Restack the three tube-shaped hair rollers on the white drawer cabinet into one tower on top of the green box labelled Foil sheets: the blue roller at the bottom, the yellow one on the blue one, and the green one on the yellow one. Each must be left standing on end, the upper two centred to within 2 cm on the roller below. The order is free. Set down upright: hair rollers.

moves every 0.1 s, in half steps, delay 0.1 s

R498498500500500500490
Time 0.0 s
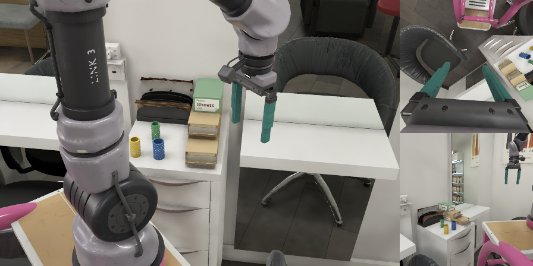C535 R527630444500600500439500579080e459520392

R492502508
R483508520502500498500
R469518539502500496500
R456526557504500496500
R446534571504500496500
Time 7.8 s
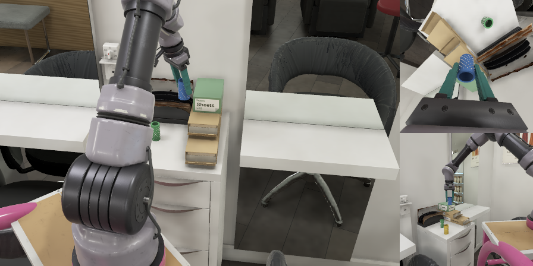C535 R489668559520597515439500579037e479552469

R560482570e527548537
R556498567e525556541
R546514555
R533524541
R521522525
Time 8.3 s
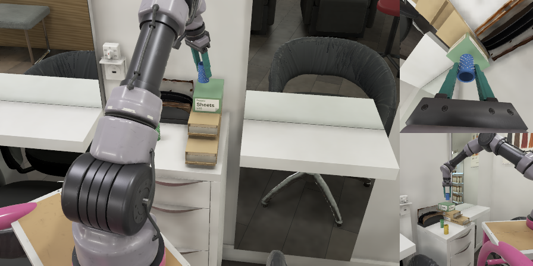C535 R504665577520597515439500579037e486565478

R512514514
R504506506
hold
hold
hold
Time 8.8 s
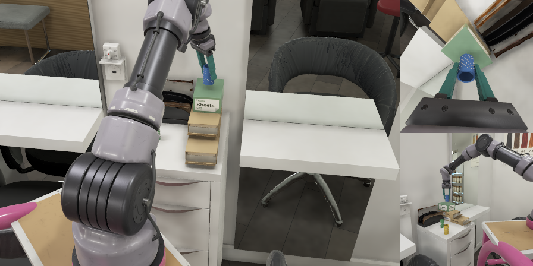C535 R508669581520597516439500579037e487571482

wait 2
R500508498
R500520498
R500524498
R498520498
R498516498
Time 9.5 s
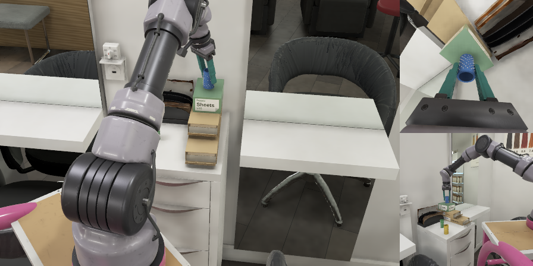C535 R508673581520597515439500579037e487572483

R498510498
hold
hold
R500498498500500500500
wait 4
R498500498500500500533
hold
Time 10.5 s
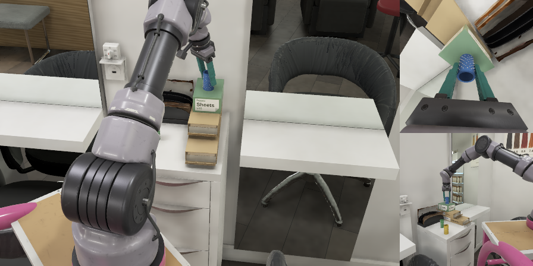C535 R508674581521597516439500579037e487573483

hold
R500498500
hold
hold
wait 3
R488498488
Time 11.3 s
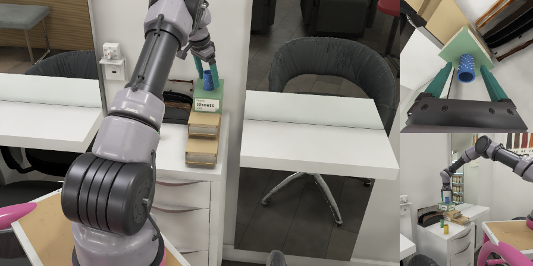C535 R508675581521597516439500579070e487573483

R471498477
R451494461
R437492450
R426492442
R420498436
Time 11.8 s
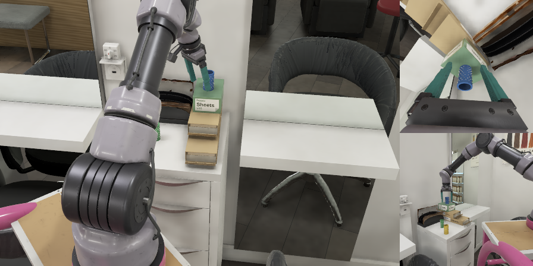C535 R499674574521597516439500579070e483565479

R418502434
R418504434
R420506436
R418510436e461472477
R418514436
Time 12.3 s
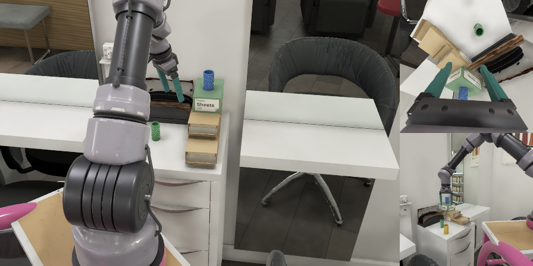C535 R477675557521596516439500579070e471553471

R420518434
R422522436
R424530440
R431540446
R441548452
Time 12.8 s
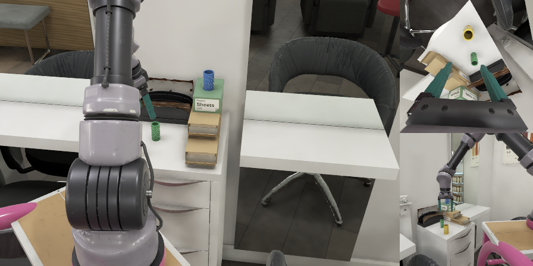C535 R454683539521597516439500579070e455549467

R459552465
R475548479
R488536488
R494522494
R498510498
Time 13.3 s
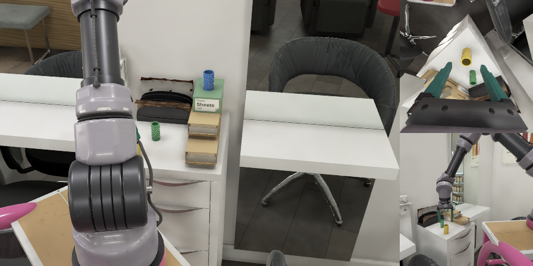C535 R446694533521597516439500579070e448553470

R500504498
hold
hold
hold
R502508500
R504522502
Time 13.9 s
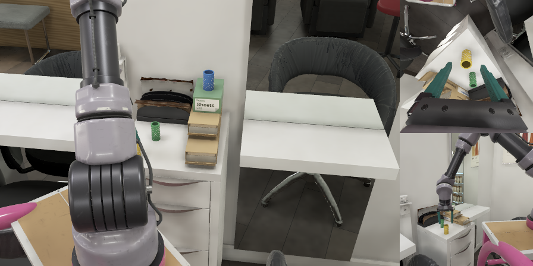C535 R446696533521597516439500579070e448554471

R508538506
R510546508e499534530
R512546508
R510540506
R506528502
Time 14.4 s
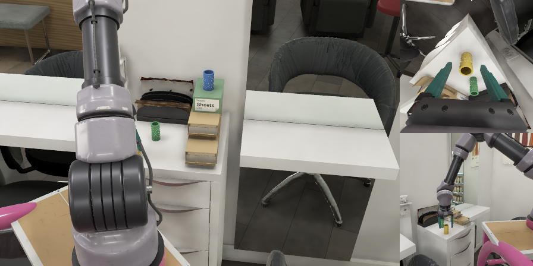C535 R448707535521597516439500579070e447561478

R502516500
R502506500
hold
R500498498
R498498498500500500460
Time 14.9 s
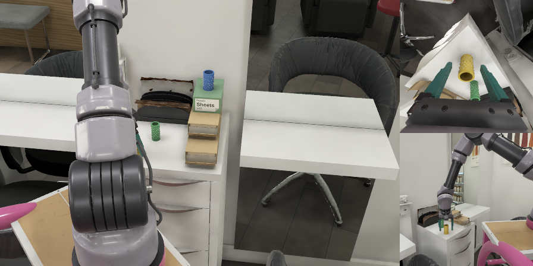C535 R449711535521597516439500579070e446564480

R500498498500500500460
R500498498500500500460
hold
hold
hold
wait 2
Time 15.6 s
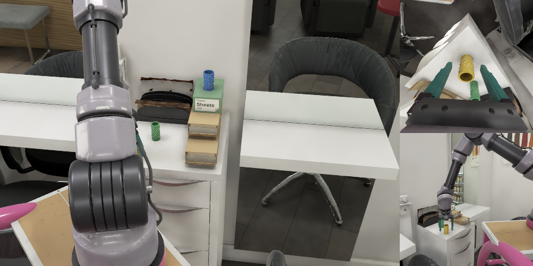C535 R449711535520597516439500579055e446564480

R500498500500500500486
hold
hold
hold
R500496498502500500490
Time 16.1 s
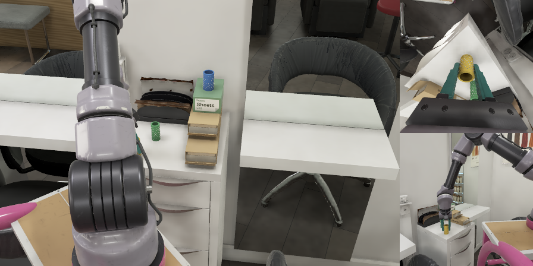C535 R449711535520597515439500579033e446564480

hold
R498498498500500500500
hold
R500498498
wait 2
R500482500
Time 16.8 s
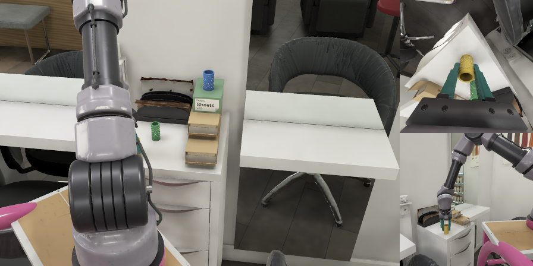C535 R449711535520597516439500579033e446564480

R504464502
R512440508
R522422515
R535414525
R545414533
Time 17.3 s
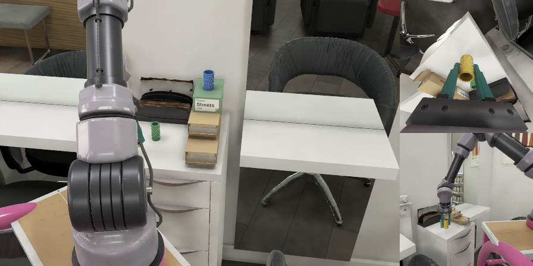C535 R452700537521597516439500579033e452557475

R553418541
R557422544
R559428546
R561430548
R565434550
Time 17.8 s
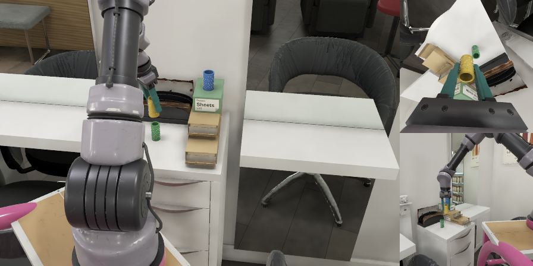C535 R466678549520597516439500579033e465550469

R565436550
R565436550e540508503
R567438552
R569442554
R569446554
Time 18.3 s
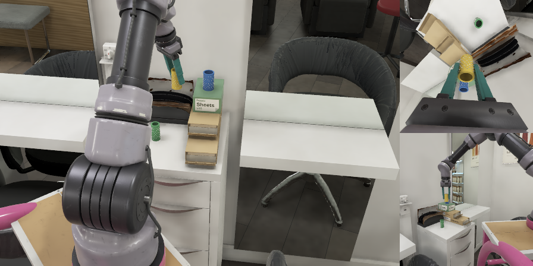C535 R484661563520597515439500579033e476551469

R569454554
R567462552
R559478546
R547492537
R533502525
